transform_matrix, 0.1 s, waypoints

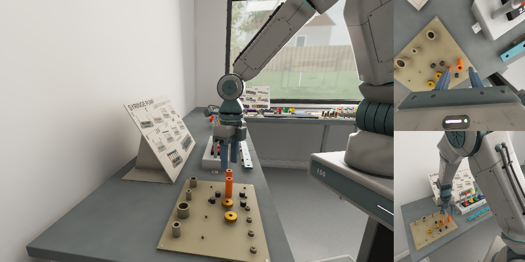R 489 -84 95, -1 0 -100, -78 -62 1, 44. Camera 679 421 338, -17 -95 -26, -98 18 -1
matrix: 0.625 -0.781 -0.011 0.489 -0.781 -0.625 0.002 -0.084 -0.009 0.007 -1.000 0.095; gripper: 0.044

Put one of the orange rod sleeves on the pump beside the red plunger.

matrix: 0.625 -0.780 -0.011 0.489 -0.780 -0.625 0.003 -0.085 -0.009 0.007 -1.000 0.078
